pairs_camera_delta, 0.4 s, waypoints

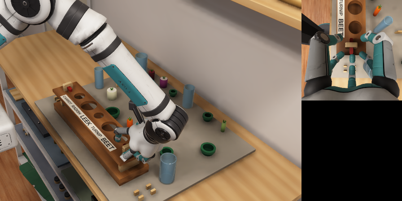R -52 138 1089, -39 35 85, 83 53 17, 49, tips 0 -49 147, 46 -15 147, 18 25 147, -9 16 146, -29 -9 147. Base. Camera 1729, 4 -82 -58

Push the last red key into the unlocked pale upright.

position x=-3 y=-2 z=+2 rotation rx=+0.3 ry=-0.2 rz=+0.3 grip=-7 index index_x=-1 index_y=+0 index_z=+0 middle middle_x=+0 middle_y=+0 middle_z=+1 ring ring_x=+6 ring_y=-8 ring_z=-5 little little_x=+0 little_y=+0 little_z=+0
